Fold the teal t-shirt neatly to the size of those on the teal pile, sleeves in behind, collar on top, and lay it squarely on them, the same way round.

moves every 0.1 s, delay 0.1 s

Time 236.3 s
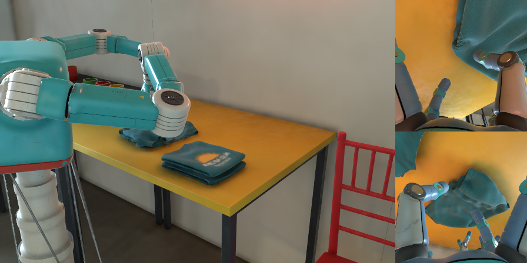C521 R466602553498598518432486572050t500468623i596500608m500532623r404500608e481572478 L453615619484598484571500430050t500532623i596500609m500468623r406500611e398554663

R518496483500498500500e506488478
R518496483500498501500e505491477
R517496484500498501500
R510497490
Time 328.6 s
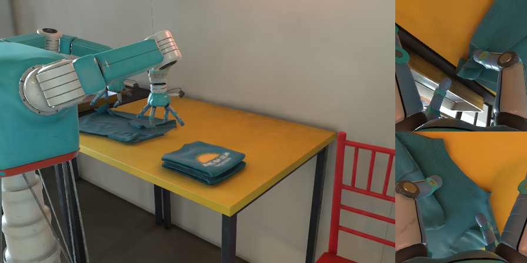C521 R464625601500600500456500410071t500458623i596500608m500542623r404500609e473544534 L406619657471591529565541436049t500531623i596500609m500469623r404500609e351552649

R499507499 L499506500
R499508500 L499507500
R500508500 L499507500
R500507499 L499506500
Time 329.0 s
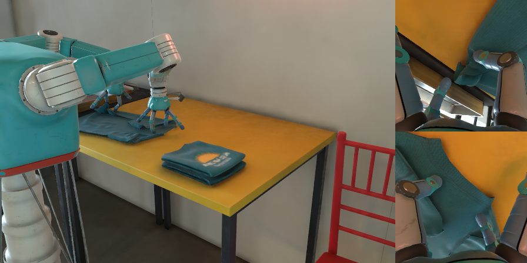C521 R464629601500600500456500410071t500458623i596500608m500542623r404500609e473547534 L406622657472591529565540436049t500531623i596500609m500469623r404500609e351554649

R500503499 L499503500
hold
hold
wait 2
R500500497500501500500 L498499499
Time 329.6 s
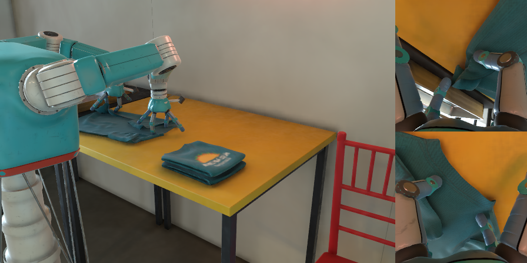C521 R464630601500600500456500410071t500458623i596500608m500542623r404500609e473547535 L406624657471591529565540436049t500531623i596500609m500469623r404500609e351555649

R501500495 L497499500
R502500494500502500500 L497499500
R502500493 L497499500
R502500493500502500500 L497499500
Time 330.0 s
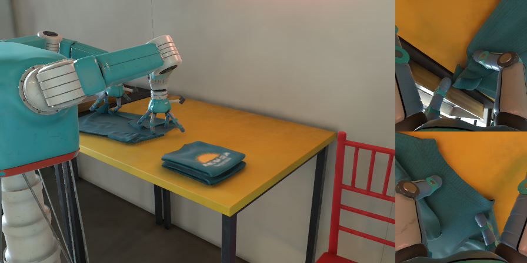C521 R464630599499600500454500411070t500458623i596500608m500541623r404500609e474547533 L405624657472591529565540436049t500531623i596500609m500469623r404500609e350555649

R502500493m500502501 L497499501
R503500493500502499500m500503501 L497498501
R503500493500502499500 L497498501
R502500493501502500500 L497498500
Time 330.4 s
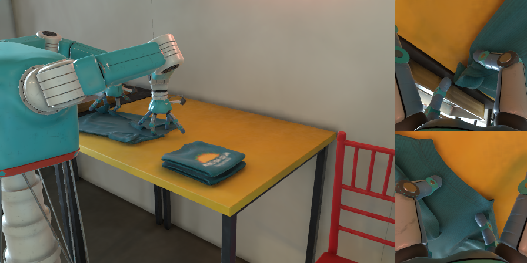C521 R465630597500600500452500412069t500458623i596500608m500541623r404500609e475546532 L404624658471591529565540436049t500531623i596500609m500469623r404500609e349555650

R502500493501502500500m500504501 L497499500
R503500493 L497499500
R503500493500502499500 L497499500
R503500493 L497499500
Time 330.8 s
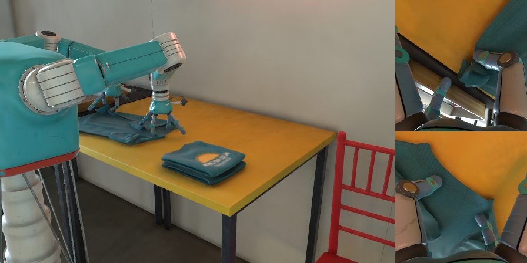C521 R466630595499600500449500414070t500458623i596500608m500541623r404500609e477544529 L403624658472591529565540436049t500531623i596500609m500469623r404500609e348555650

R503501493500502500500m500504500 L497498500
R503501493 L497498500t500499501
R502500493500502500500 L497498499
R502500493 L497499500
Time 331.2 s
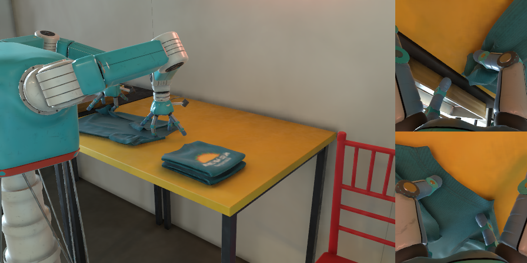C521 R467630592499600500447500415071t500458623i596500608m500542623r404500609e479544528 L401624658472591529565540436048t500531623i596500609m500469623r404500609e347554650

R502500494500502499500e501494497 L497499500
R502500494 L497499500
R502500493500502500500 L497498501
R503500493500502500500 L497499501
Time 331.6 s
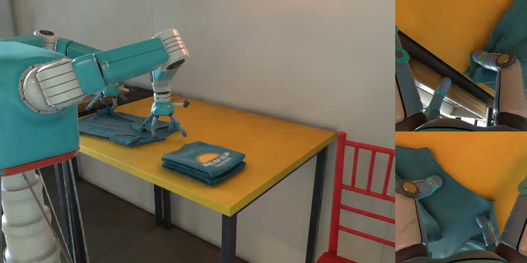C521 R468630590500600500445500417072t500458623i596500608m500543623r404500609e480542526 L400624659472591529565540436048t500530624i596500609m500469623r404500609e346554651

R503500493m500502501 L498498501
R502500493501501499500 L498499502
R502500493501502500500m500501501 L498499502
R502500494500502500500 L498498502
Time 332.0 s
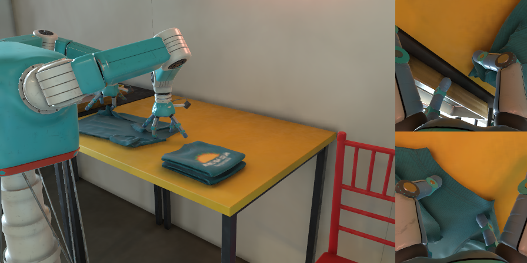C521 R469630588500600500443500418072t500458623i596500608m500543623r404500609e481541525 L400624660472591529565540436048t500530624i596500609m500469623r404500609e345554651

R502501494500502500500 L499498502
R502500493500502499500 L499498502
R503500492500502499500 L499499502
R503501493 L498499502
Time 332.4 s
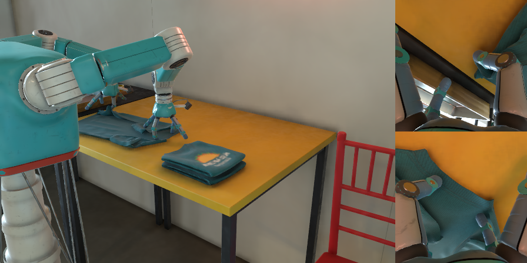C521 R469630585500600500440500420071t500458623i596500608m500542623r404500609e482540523 L399624661472591529565540436048t500530624i596500609m500469623r404500609e345554651

R503501493500502500500 L498499503
R502501493 L499498503
R502500493500502500500 L499498502
R502500495
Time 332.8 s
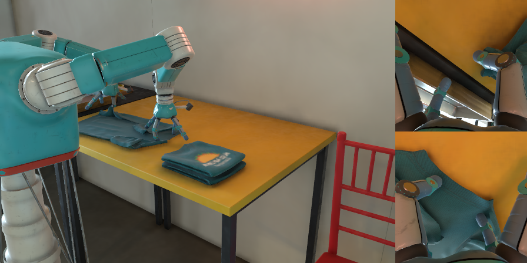C521 R470630583499600500438499422071t500458623i596500608m500542623r404500609e483540521 L399624662471591529565540436048t500530624i596500609m500469623r404500609e345554651

hold
Rm500501500
hold
L500498500t500496500m500504500
L501495501t500495498m500506498r500500501
L502492502t500497500m500504500r499500500
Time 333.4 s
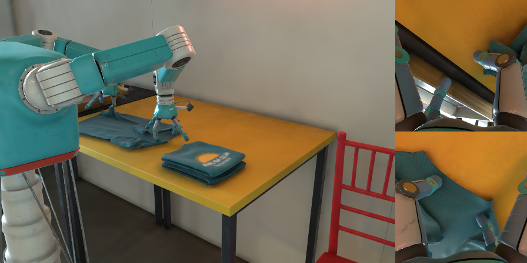C521 R471630582499600500437499422071t500458623i596500608m500543623r404500609e483539521 L399624662471591529565540436044t500528624i596500609m500471623r404500609e345554651

L503491502t500499500
L503491503
L503491503
L503491502500501500500r499500499
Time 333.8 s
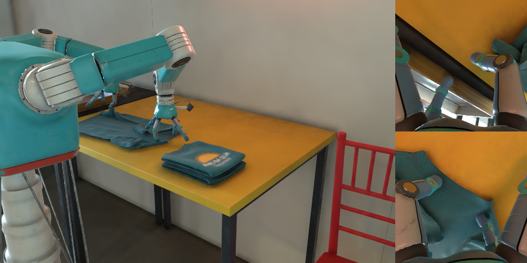C521 R471630582499600500437499422071t500458623i596500608m500543623r404500609e483539521 L400620664471591529565540436039t500526623i596500609m500473623r405500609e345552651

R501500498 L504492499497505498500
R503500496 L505493497494509496500
R504500495 L505493496493511496500
R504500495m500500501 L505494495493511496500
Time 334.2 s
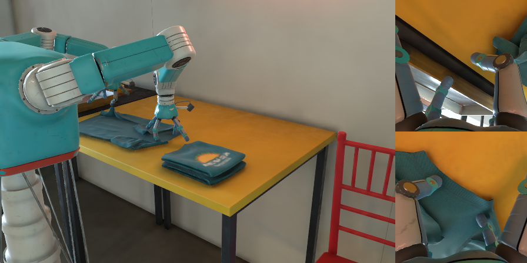C521 R472630581499600500437499422072t500458623i596500608m500543623r404500609e484539520 L402618664477594526560535428039t500526623i596500609m500474623r405500609e344551651

R504500495 L506494495493511495500
R504500496 L505494496493511495500
R504500496 L506494495493511495500
R504500495 L506494495493511495500
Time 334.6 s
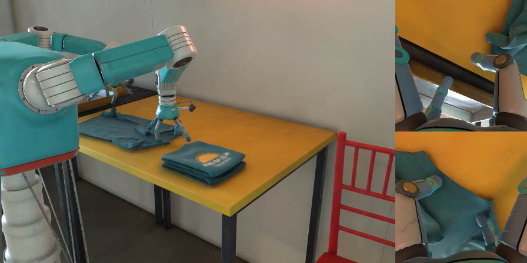C521 R473630580499600500437499422071t500458623i596500608m500543623r404500609e485539519 L405616662485597520550524417039t500526623i596500609m500474623r405500609e341550652

R504501495 L506494496493511496500
R504501495m500500499 L505494496493511496500
R504501495 L506494495493511495500
R504500495 L505494495493511495500
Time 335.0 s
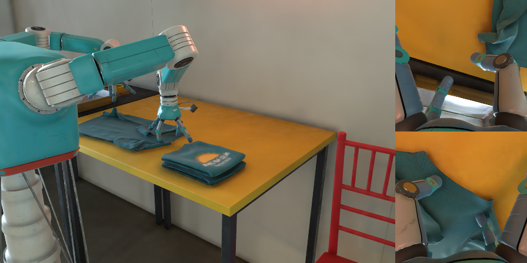C521 R475630578499600499437499422071t500458623i596500608m500542623r404500609e486539517 L408614659495599509535511407039t500526623i596500609m500474623r405500609e338551653

R504500496 L504496496493512498500
R504500496m500501501 L503499497492513500500
R504500495 L503500496491514501500
R503500495 L503500496491514501500
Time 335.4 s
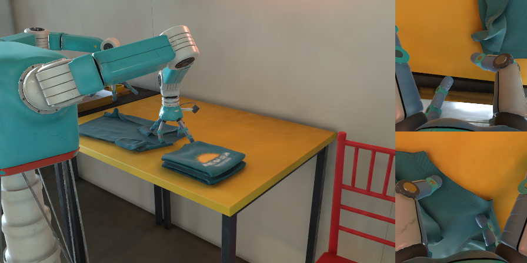C521 R476630577499600500437499422071t500458623i596500608m500542623r404500609e487539515 L410613657498600498518499402039t500526623i596500609m500474623r405500609e339552652

R502500497 L503500496492514501500
R501500498 L503500496492514501500
L503500496491514501500
L503500496491514501500
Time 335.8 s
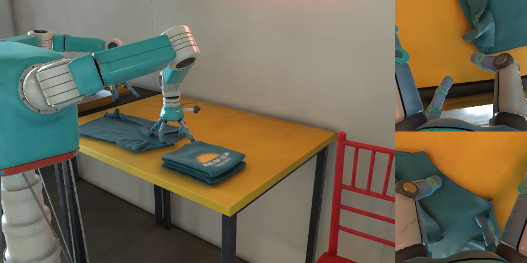C521 R477630576499600500437499422071t500458623i596500608m500542623r404500609e487539515 L411613656495599488499488401039t500526623i596500609m500474623r405500609e342554652

Rm500501501 L503500496491514500500
L503500496492513500500
L503500496492514501500
L503499496491514501500
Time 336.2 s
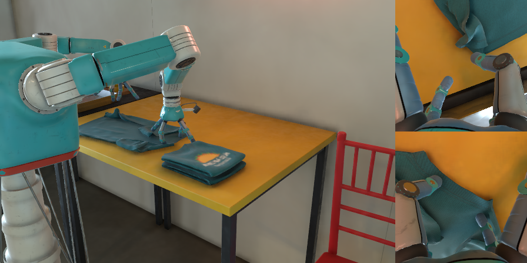C521 R477630576499600500437499422071t500458623i596500608m500542623r404500609e487539515 L412614654489596476477474406039t500526623i596500609m500474623r405500609e348557650

L503499496491514501500
L503500495492514501500
L503500495492514501500
L503500496492513501500
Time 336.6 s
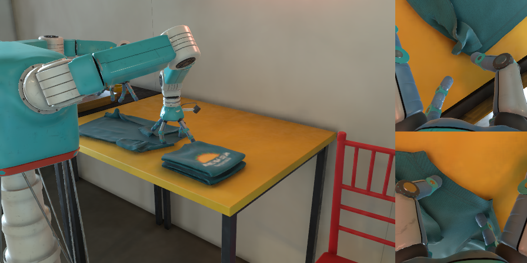C521 R477630576499600499437499422071t500458623i596500608m500542623r404500609e487539515 L413614652482593468461463416039t500526623i596500609m500474623r405500609e354558648

L502499498495508500500
hold
hold
hold
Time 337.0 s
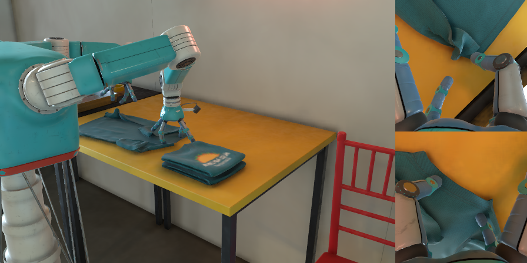C521 R477630576499600499437499422071t500458623i596500608m500542623r404500609e487539515 L414614651477590463451457424039t500526623i596500609m500474623r405500609e359560645

L501500496499500502500
L502500493497500503500
L503500492496500503500
L503501492496500502500
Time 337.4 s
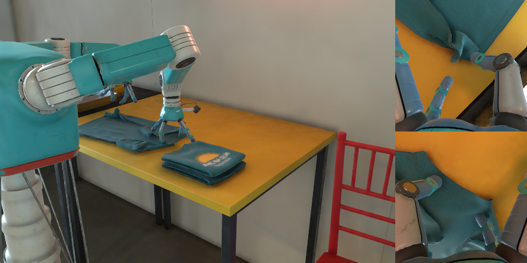C521 R477630576499600499437499422071t500458623i596500608m500542623r404500609e487539515 L415615650475588461452453425039t500526623i596500609m500474623r405500609e362560644

L502501492495500502500
L502501492495500502500
Rm500502501 L503500492496500503500
L503501492496500503500
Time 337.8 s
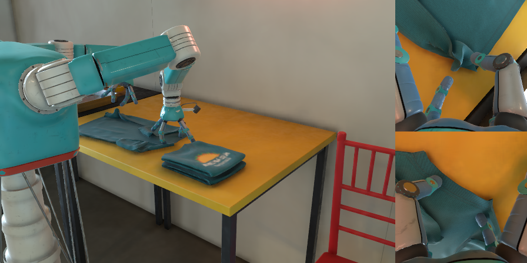C521 R477630576499600499437499422071t500458623i596500608m500542623r404500609e487539515 L416616646472585455454447429039t500526623i596500609m500474623r405500609e365562641

Rm500502500 L501502494
L498504495
L496504497
L497505496
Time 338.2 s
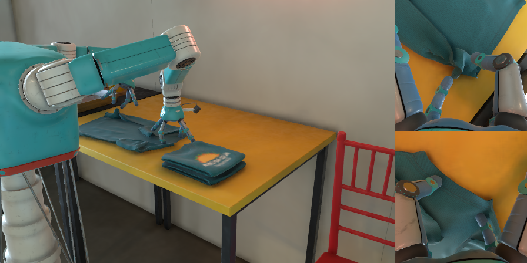C521 R477630576499600499437499422071t500458623i596500608m500542623r404500609e487539515 L416617644470583453456444430039t500526623i596500609m500474623r405500609e365564641

L497505496
L497505496
L497504497
L498504497
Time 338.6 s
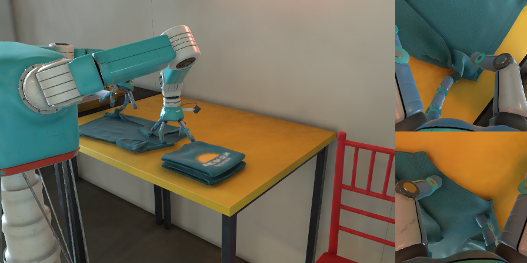C521 R477630576499600500437499422071t500458623i596500608m500542623r404500609e487539515 L415620643470583453455444430039t500526623i596500609m500474623r405500609e364565642

L498502498
hold
hold
hold
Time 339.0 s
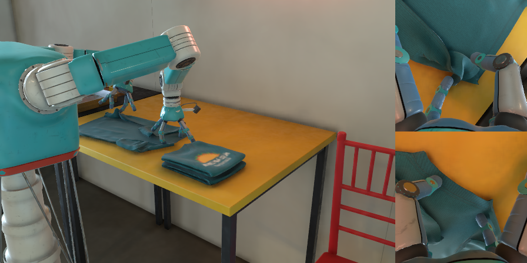C521 R477630576499600500437499422071t500458623i596500608m500542623r404500609e487539515 L414621642470583452456444430039t500526623i596500609m500474623r405500609e363566642

Lt500491500m500509500r499500499
Lt500488500m500513500
Lt500492500m500508500
Rm500501501 Lt500495498i499500500m500508497r500500499
Lt500497500i501500499m500504500r499500499
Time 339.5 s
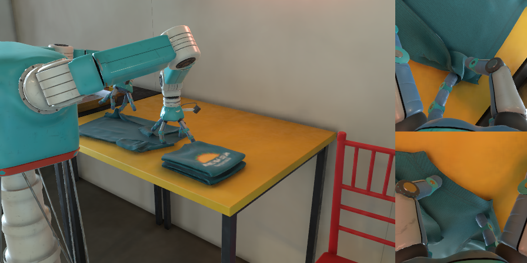C521 R477630576499600500437499422071t500458623i596500608m500542623r404500609e487539515 L414621642470583452456444430019t500516623i595500610m500484623r406500610e363566642

Lt500497499i501500499m500505498
Lt500494498i500500499m500508497r499500499
Lt500499500i502500498m500501500r497500497
Rm500502501 Lt500497499i501500499m500504498r498500498
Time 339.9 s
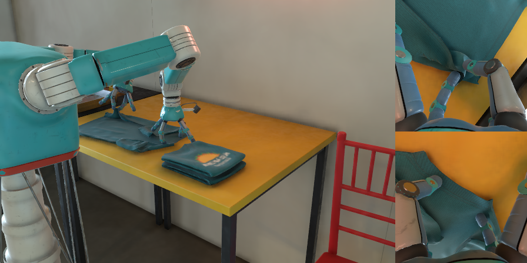C521 R477630576499600499437499422071t500458623i596500608m500542623r404500609e487539515 L414621642470583453456444430008t500511622i593500612m500490621r407500612e363566642

Lt500501501i503500497m500499501r497500497
Lt500502501m500497502
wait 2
Li506500495
hold
Rm500502500 Li503500497
Li502500498
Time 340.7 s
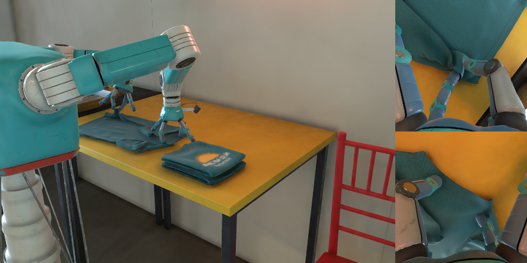C521 R477630576499600499437499422071t500458623i596500608m500542623r404500609e487539515 L414621642470583452456444430013t500513623i596500609m500487623r407500612e363566642

hold
Li502500498
Li503500497
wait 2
L500499499t500495500i502500498m500505500
hold
Lt500495500m500506500
L499499499t500495500m500506500
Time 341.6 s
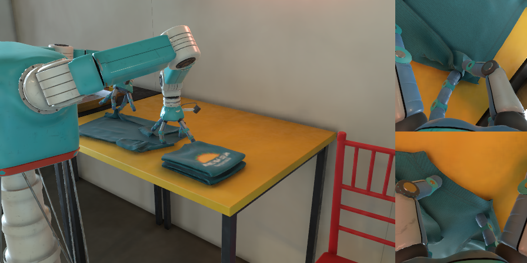C521 R477630576499600500437499422071t500458623i596500608m500542623r404500609e487539515 L414621642470583452456444430007t500510623i594500611m500490624r407500612e363566642

Lt500495500m500506499
Lt500495500m500507502
Lt500494499m500508500
Lt500493499m500509499
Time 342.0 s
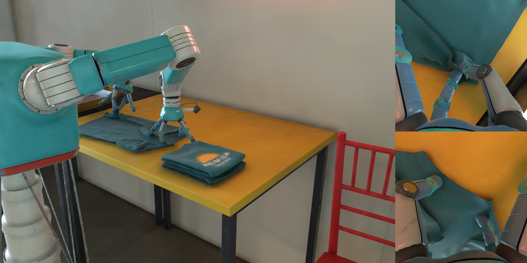C521 R477630576499600500437499422071t500458623i596500608m500542623r404500609e487539515 L414621642470583452456444430000t500506624i594500611m500493627r407500612e363566642

Rm500501501 Lt500495497m500509496
Lt500491495i501500499m500516493r498500498
Lt500488492i498500501m500522489r501500500
Lt500486492i495500504m500523488r503500503
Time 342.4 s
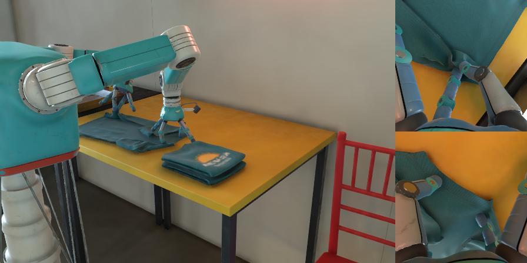C521 R477630576499600500437499422071t500458623i596500608m500542623r404500609e487539515 L414621642470583452456444430000t500506625i594500611m500494628r408500612e363566642

Li495500504r504500503
L500499499i496500503r503500502
L499500499r503500502
L499500499i498500501r504500503
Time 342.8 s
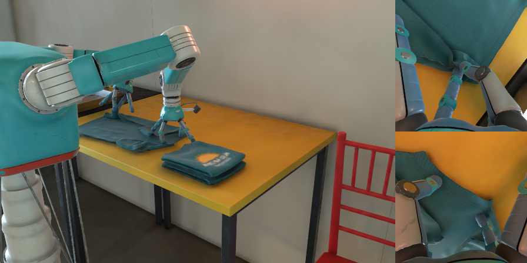C521 R477630576499600499437499422071t500458623i596500608m500542623r404500609e487539515 L414621642470583452455444430000t500506625i587500616m500495627r413500616e363566642

Rm500502500 L499500499i498500501r504500503
Lr503500502
Li497500502r501500500
Li496500502r499500499
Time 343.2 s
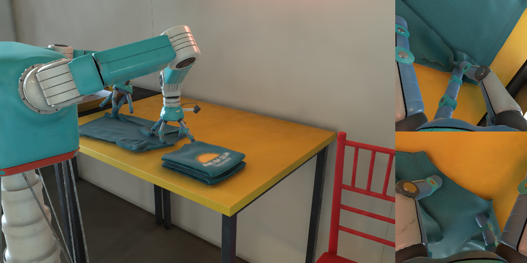C521 R477630576499600499437499422071t500458623i596500608m500542623r404500609e487539515 L414622642470583452456444430000t500506625i584500618m500495627r417500619e363566642

hold
hold
L501497503502500499500i497500501
L502494507504500497500i496500502
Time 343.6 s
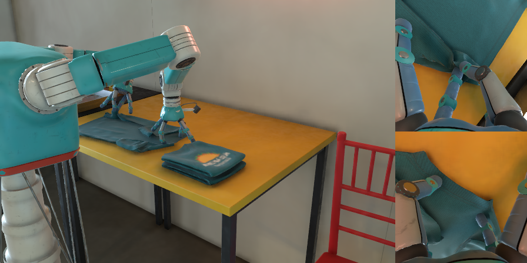C521 R477630576499600500437499422071t500458623i596500608m500542623r404500609e487539515 L414622642470583453455445430000t500506625i580500620m500495627r419500620e363566642

L503493509506500497500i496500502
L503493509506500497500
L503493509505500497500i498500501
L502493509505500497500
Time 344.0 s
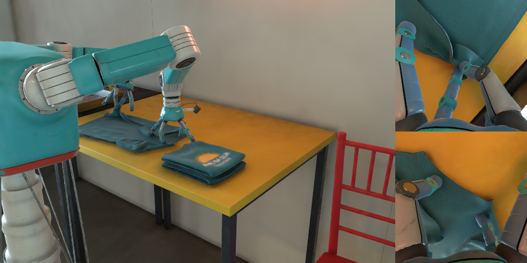C521 R477630576499600500437499422071t500458623i596500608m500542623r404500609e487539515 L416620646474587459453452426000t500506625i576500622m500495627r419500620e362564643

Rm500501501 L502493509506500497500
L503494509506500497500
R500500499501500499500 L504496509505500497500
L504499509505500497500
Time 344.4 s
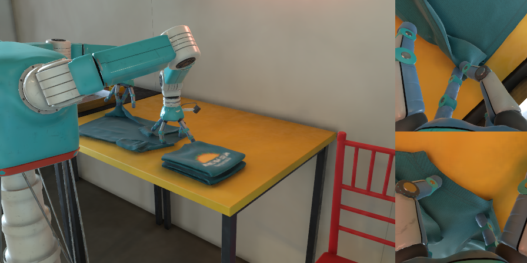C521 R477630576499600500437500422071t500458623i596500608m500542623r404500609e487538515 L418618651479592467451461422000t500506625i576500622m500495627r419500620e361561644

L504500509504501497500
R500501499500501500500 L504500509504501497500
L505500508505501497500
L505500508505501497500
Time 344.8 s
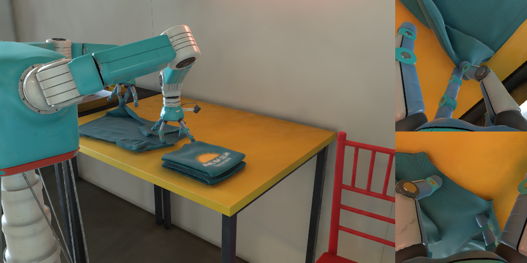C521 R477630576499600500436499423071t500458623i596500608m500543623r404500609e487538515 L420618655483595473448468421000t500506625i576500622m500495627r419500620e361560644

R499500499500501499500 L504500509505501497500
L504501508505501497500
L502500505
R499500499501500500500
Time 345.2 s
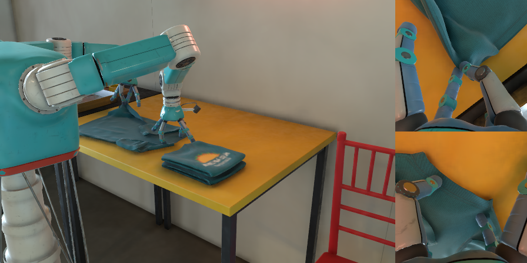C521 R477630576500600499436499424071t500458623i596500608m500542623r404500609e487538515 L422619658486597479446474420000t500506625i576500622m500495627r419500620e362560644

hold
hold
hold
hold
hold
hold
hold
hold
Rm500501500
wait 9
Rm500500501
hold
hold
hold
hold
hold
hold
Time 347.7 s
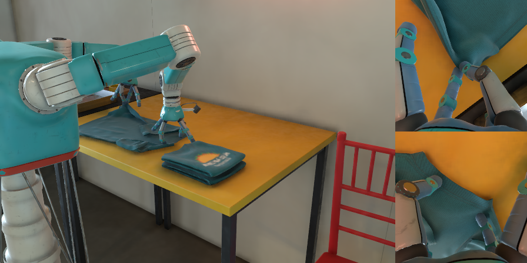C521 R477630576500600500436500424071t500458623i596500608m500542623r404500609e487538515 L422619658486597479446475420000t500506625i576500622m500495627r419500620e362560644

Rm500501500
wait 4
L498496497504499498500
L495494495508499496500
R499500499 L493493494509499495500
L494493494509499495500
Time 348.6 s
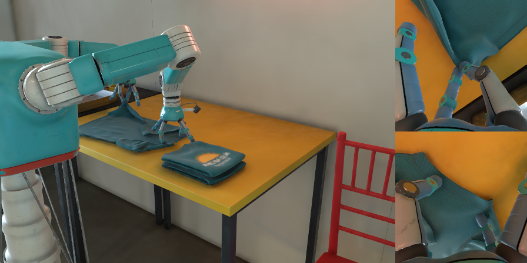C521 R477630576500600500436500424071t500458623i596500608m500542623r404500609e487538515 L420618657491599487446484418000t500506625i576500622m500495627r419500620e355558647

L495493493509499494500
L494493493509499494500
L494493494509499495500e482489505
L494493494509499495500
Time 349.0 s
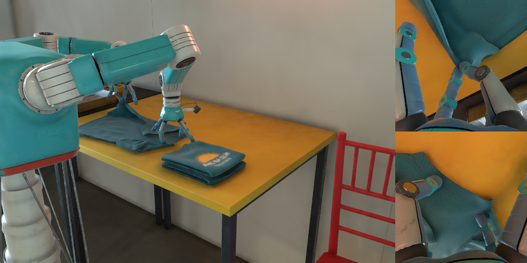C521 R477630576500600500436500424071t500458623i596500608m500542623r404500609e487538515 L418616655500600500446500416000t500506625i576500622m500495627r418500620e346554651

L494495492509499494500
Rm500500501 L492498490509499494500
L492498489509500495500
L493498489509500495500
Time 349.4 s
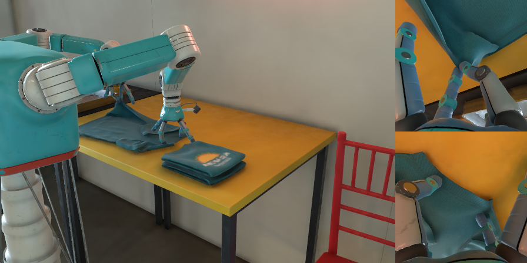C521 R477630576500600500436500424071t500458623i596500608m500542623r404500609e487538515 L415614651509599513448516416000t500506625i576500622m500495627r418500620e339551652

L493498490510500495500
L493498490510500495500
L493498489510500494500
L493499489509500495500
